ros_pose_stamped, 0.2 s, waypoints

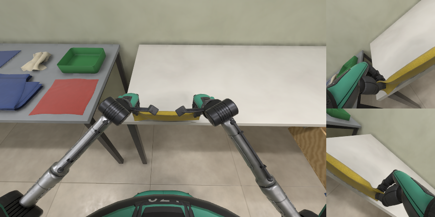R 443 -135 893, 13 0 -99, 99 0 13, 0, tips 15 35 125, 21 50 126, 5 51 127, -13 47 122, -28 49 110. L 449 116 891, 14 0 -99, -99 0 -14, 0, tips 16 -40 126, 22 -54 127, 3 -50 125, -13 -47 121, -28 -49 109. Base. Head 0 49. Camera 104 2 1359, 61 0 -79, 0 -100 0
right_pose: {position: {x: 0.4428, y: -0.1346, z: 0.8929}, orientation: {x: 0.705, y: 0.706, z: 0.048, w: 0.047}}
right_gripper: {position: 0.0001}
right_thumb: {thumb_x: 0.0149, thumb_y: 0.0353, thumb_z: 0.1251}
right_index: {index_x: 0.0210, index_y: 0.0499, index_z: 0.1255}
right_middle: {middle_x: 0.0049, middle_y: 0.0510, middle_z: 0.1268}
right_ring: {ring_x: -0.0129, ring_y: 0.0466, ring_z: 0.1219}
right_little: {little_x: -0.0278, little_y: 0.0492, little_z: 0.1096}
left_pose: {position: {x: 0.4488, y: 0.1160, z: 0.8911}, orientation: {x: -0.705, y: 0.706, z: -0.050, w: 0.049}}
left_gripper: {position: 0.0000}
left_thumb: {thumb_x: 0.0159, thumb_y: -0.0402, thumb_z: 0.1255}
left_index: {index_x: 0.0219, index_y: -0.0542, index_z: 0.1268}
left_middle: {middle_x: 0.0032, middle_y: -0.0504, middle_z: 0.1255}
left_ring: {ring_x: -0.0127, ring_y: -0.0471, ring_z: 0.1214}
left_little: {little_x: -0.0278, little_y: -0.0492, little_z: 0.1093}
base: {forward: 0.0000, left: 0.0000, turn_left: 0.000}
head: {pan: 0.001, tilt: 0.850}

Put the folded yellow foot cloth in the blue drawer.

right_pose: {position: {x: 0.4428, y: -0.1359, z: 0.8927}, orientation: {x: 0.705, y: 0.706, z: 0.049, w: 0.046}}
right_gripper: {position: 0.0000}
right_thumb: {thumb_x: 0.0200, thumb_y: 0.0769, thumb_z: 0.1033}
right_index: {index_x: 0.0184, index_y: 0.0272, index_z: 0.1140}
right_middle: {middle_x: 0.0055, middle_y: 0.0372, middle_z: 0.1190}
left_pose: {position: {x: 0.4489, y: 0.1149, z: 0.8913}, orientation: {x: -0.705, y: 0.706, z: -0.049, w: 0.049}}
left_thumb: {thumb_x: 0.0204, thumb_y: -0.0824, thumb_z: 0.1023}
left_index: {index_x: 0.0184, index_y: -0.0270, index_z: 0.1137}
left_middle: {middle_x: 0.0047, middle_y: -0.0390, middle_z: 0.1188}
left_ring: {ring_x: -0.0127, ring_y: -0.0470, ring_z: 0.1212}
base: {forward: -0.0019, left: -0.0230, turn_left: 0.000}
